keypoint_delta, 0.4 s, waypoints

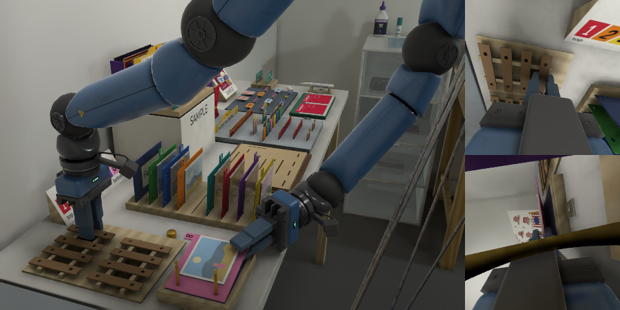R 15 464 638, -74 13 -66, 4 99 15, 13. L -263 483 724, 0 100 0, 33 0 94, 17. Base. Camera 509, 0 42 91, 100 0 0

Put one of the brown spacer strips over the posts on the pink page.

R531495527 L606437413495499483506499515 B500500500
